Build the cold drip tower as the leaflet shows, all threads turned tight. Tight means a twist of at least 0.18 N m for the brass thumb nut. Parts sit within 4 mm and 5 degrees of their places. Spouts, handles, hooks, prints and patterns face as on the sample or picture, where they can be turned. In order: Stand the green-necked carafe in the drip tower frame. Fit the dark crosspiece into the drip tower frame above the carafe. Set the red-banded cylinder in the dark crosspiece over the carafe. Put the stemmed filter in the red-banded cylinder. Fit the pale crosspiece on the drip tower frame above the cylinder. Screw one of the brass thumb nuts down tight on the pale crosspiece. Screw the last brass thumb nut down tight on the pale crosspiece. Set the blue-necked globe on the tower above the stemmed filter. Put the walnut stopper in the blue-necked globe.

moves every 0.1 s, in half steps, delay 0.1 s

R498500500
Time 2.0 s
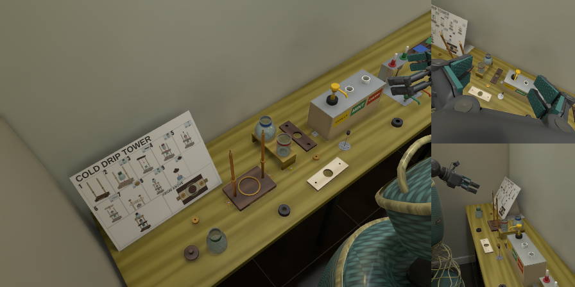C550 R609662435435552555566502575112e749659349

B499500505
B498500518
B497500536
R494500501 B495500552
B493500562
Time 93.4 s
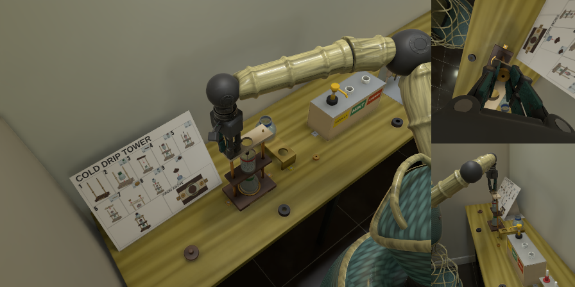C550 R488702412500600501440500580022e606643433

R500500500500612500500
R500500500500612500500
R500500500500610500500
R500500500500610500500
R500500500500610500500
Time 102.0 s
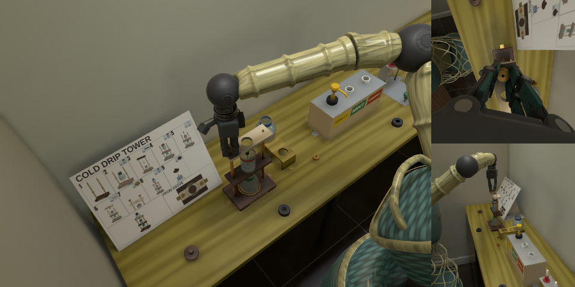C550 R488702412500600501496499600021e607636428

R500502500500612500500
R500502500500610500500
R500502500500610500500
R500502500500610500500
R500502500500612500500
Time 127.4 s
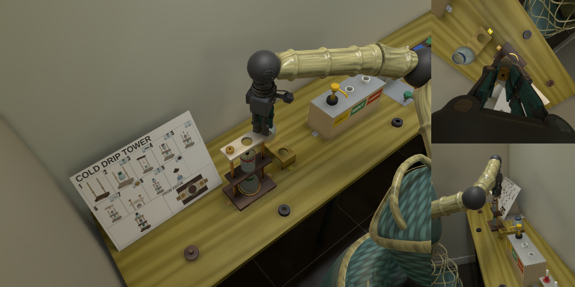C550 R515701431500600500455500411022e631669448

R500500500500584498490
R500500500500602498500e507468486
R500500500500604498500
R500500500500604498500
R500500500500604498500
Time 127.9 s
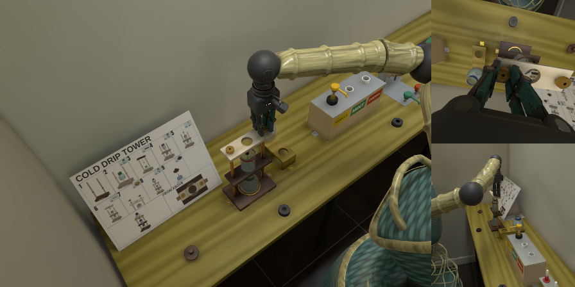C550 R515701431500600500407500462022e633662445

R500500500500604498500e505462483
R500500500500604498500
R500500500500604498500
R500502500500604498500
R500502500500604498500e500462478
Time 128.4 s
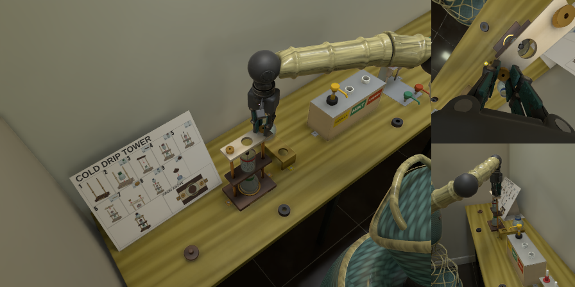C550 R515701431499600500417499555022e635651439

R500502500500604498500
R500502502498604498500
R500502502498606498500
R500502502498606498500
R500502502498604498500
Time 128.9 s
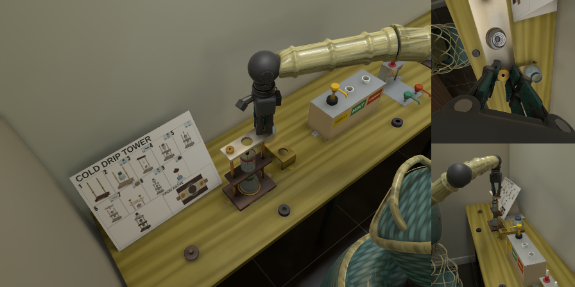C550 R515701431500600501499499600022e635640432

R500502502498604498500
R500502502498604498500e493458467
R501502504500604498500
R501502504500604500500
R501502504500604500500
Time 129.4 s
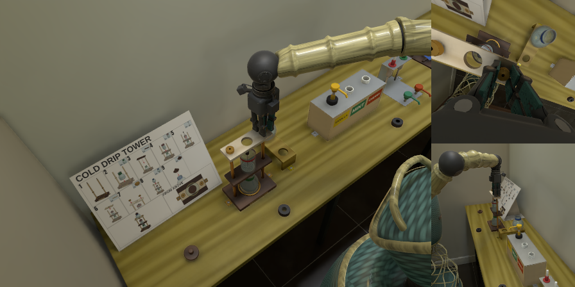C550 R515701431500600500582500557022e634627422

R501502504500604500500
R501502504500604500500
R501502504500604500500
R501502506500604498500
R501502506500606498500
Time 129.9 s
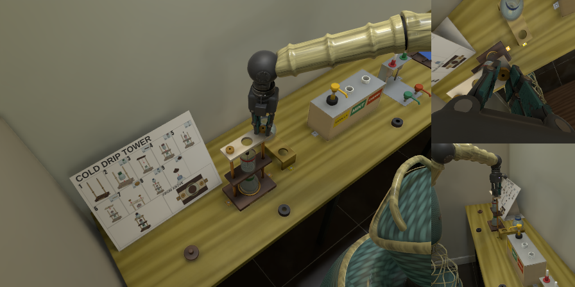C550 R515701431500600500594500465022e629614409

R501502506502606498500
R503502505502594498500
R503502505502556498500
hold
R503502505500502498500
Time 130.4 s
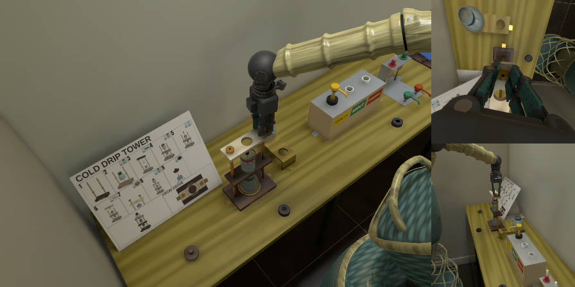C550 R515701431499600500537500407022e622603394

hold
R500500502500500500500
hold
hold
hold
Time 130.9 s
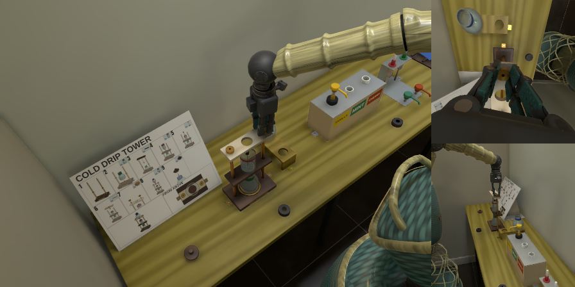C550 R515701431499600500535500406022e622602393

R500500500500500500500
hold
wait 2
R500500500500500500500
hold
hold
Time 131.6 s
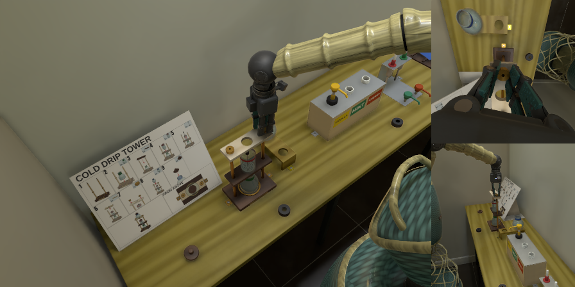C550 R515701431499600500534500406022e622602393

hold
hold
R500500500500498500521
hold
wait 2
R500500500500474498500
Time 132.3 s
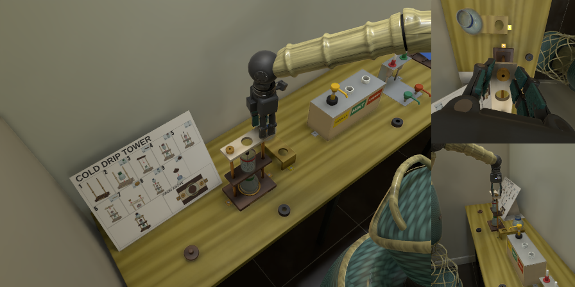C550 R515701431499600500535500406043e622602393

R500500502500434498500
R501502506500408500500
R501502504500398500500
R500500498500396500500
R500500498500396500500
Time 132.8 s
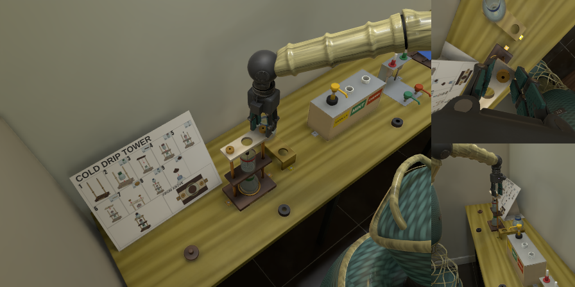C550 R515701432500600500587500451043e627610405

R500502498500396500500
R500502500500396500500
R500500498500396500500
R500500498500396500500
R500500500498396500500
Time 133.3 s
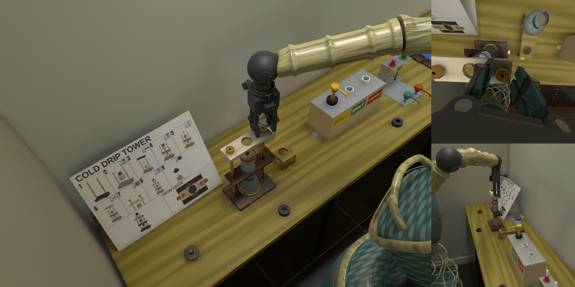C550 R515702431500600501590499544043e633624420

R498500500498396500500
R498500498500396500500
R500500498500396500500
R500500498500396500500
R500502500500396500500
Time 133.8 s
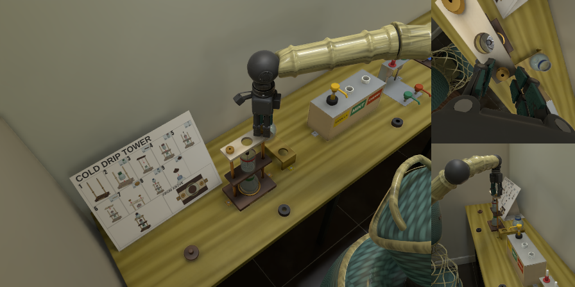C550 R515701431500600500514500599043e635637430

R500502498500396500500
R500500498500396500500
R500500500500396500500
R498500500498396500500
R498500500500396500500
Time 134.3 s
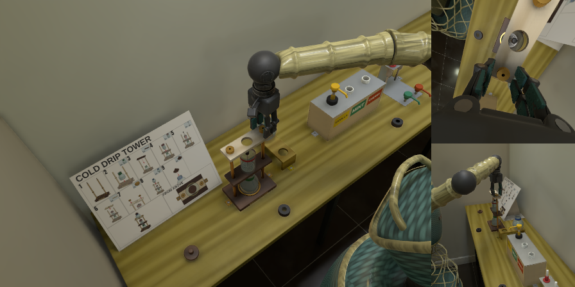C550 R516702432500600500426500567043e635649438

R500500498500396500500
R500500498500396500500
R500500498500396500500
R498500498500396500500
R500500500500394500500e489542518
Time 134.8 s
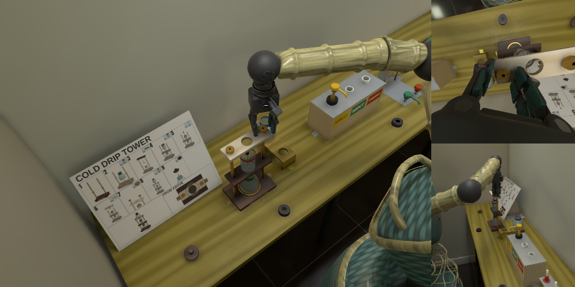C550 R515702431500600500403500477043e634660443

R500502500500394500500
R500502500500396500500
R500500498500416500500
R498498498500456500500
hold
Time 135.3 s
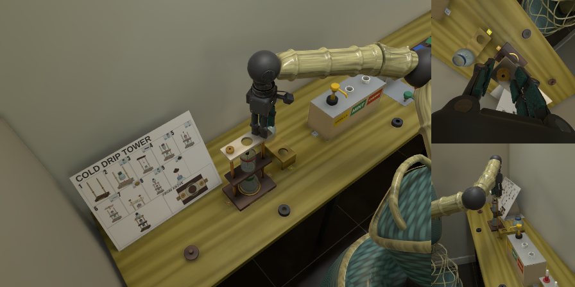C550 R515702431500600500455500411043e631669447

hold
R500500498500500500472
hold
hold
R500500500
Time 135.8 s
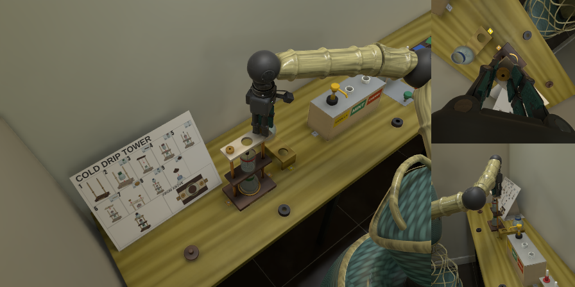C550 R515701431500600500457500410022e631670448

R500500500500506500500
R500500500500540500500
R500500500500580500500e504478491
R500502500500600498490
R500502500500604498500
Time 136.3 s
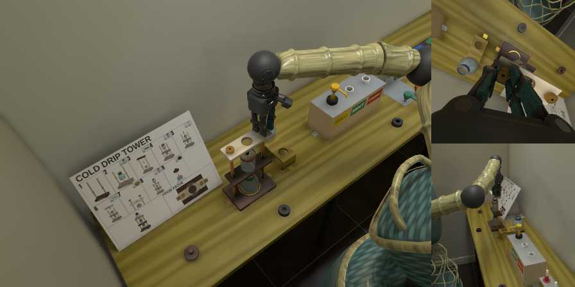C550 R515701431500600500425500433022e632667447

R500502500500604498500
R500502500500604498500e505464485
R500502500500606498500
R500502500500606498500
R500502500500604498500
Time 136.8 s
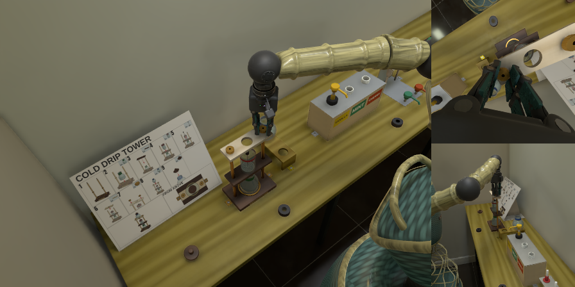C550 R515701431499600500403499525022e634657442

R500502502500604498500
R500502502500604498500e500464480
R500502502500604498500
R500502502498606498500
R500502502498606498500
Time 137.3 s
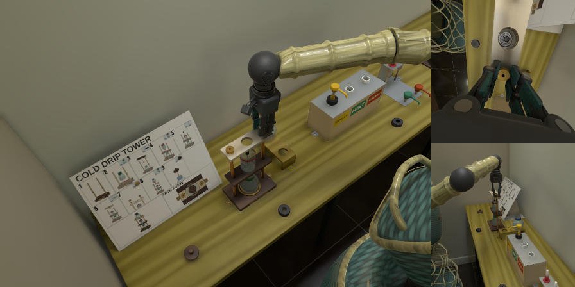C550 R515701431499600501466499594022e635646436

R500502502498604498500
R500502502498604498500
R500502502498606498500
R500502502498606498500
R500502502498604500500e493458467
